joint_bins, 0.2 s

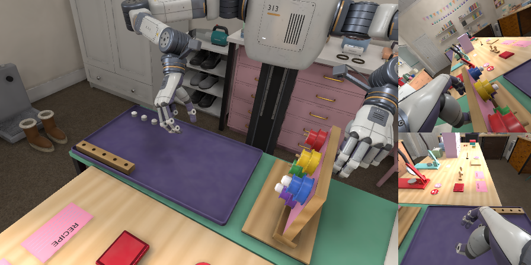R joints 76 55 -82 114 58 -58 98, 568 -141 123, 1 57 -82, 93 -31 -20, 40, tips 15 19 125, 24 74 125, 7 74 125, -10 40 66, -21 39 60. L joints 110 64 -120 119 40 -43 81, 588 239 162, 28 -16 -95, -96 4 -29, 46, tips 15 -16 124, 23 -77 125, 7 -77 125, -10 -40 66, -21 -39 59. Torso joints 645. Base. Camera 1086 122 535, -73 -31 -60, -43 90 6

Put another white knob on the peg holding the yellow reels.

133 144 122 144 122 110 117 108 128 128 128 128 128 128 128 128 128 128 128 128 128 128 128 128 128 128 128 128 128 128 122 128 128 128 128 128 128 128 128 128 128 128 128 128 128 128 128 128 128 128
